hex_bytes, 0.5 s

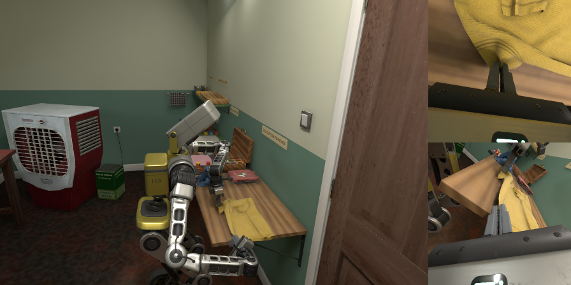R 119 793 1012, -19 13 97, 54 -81 21, 2. L 47 777 1283, 13 99 3, 21 0 -98, 5. Base. Camera 1570, 1 31 95, 100 -3 0

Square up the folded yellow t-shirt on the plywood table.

7D59017EA81E7E5C2BFFF8E67F972F7F7622806FFF800800800
